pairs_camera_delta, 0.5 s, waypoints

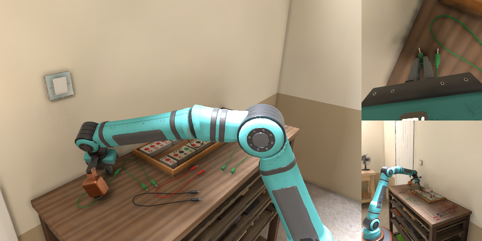R -291 196 1078, 5 63 77, 100 2 -8, 10. Base. Camera 632, -1 -91 -41

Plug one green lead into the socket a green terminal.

position x=+41 y=-78 z=-21 rotation rx=-6.9 ry=+0.5 rz=+15.0 grip=-10
